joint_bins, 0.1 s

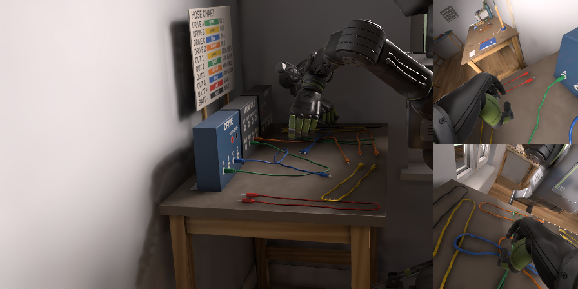R joints 111 37 -121 93 -47 101 60, 379 -234 48, -4 -19 -98, -99 17 0, 13, tips 17 27 106, 17 67 108, 6 43 74, -10 41 66, -21 39 60. L joints 137 45 -126 126 -88 104 -17, 399 283 137, 24 0 -97, 1 -100 0, 9, tips 18 -30 107, 18 -64 108, 7 -43 74, -10 -40 66, -21 -39 59. Torso joints 256. Base. Camera 142 1651 504, 32 -91 -26, -95 -31 -7

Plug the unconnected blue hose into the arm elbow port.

127 130 127 130 124 127 125 19 128 129 128 128 127 128 128 128 128 128 128 128 128 128 128 128 128 128 128 128 128 128 24 128 128 128 128 128 128 128 128 128 128 128 128 128 128 128 128 128 128 128
